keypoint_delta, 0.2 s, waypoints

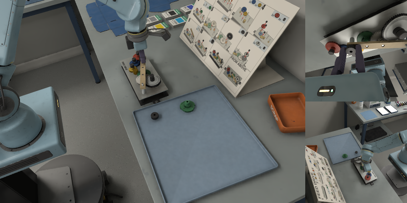R -97 505 681, 1 100 0, 19 0 -98, 23. Base. Camera 589, -9 73 68, 99 12 0

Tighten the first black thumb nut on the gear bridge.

R496501499511500490490500508 B500500500
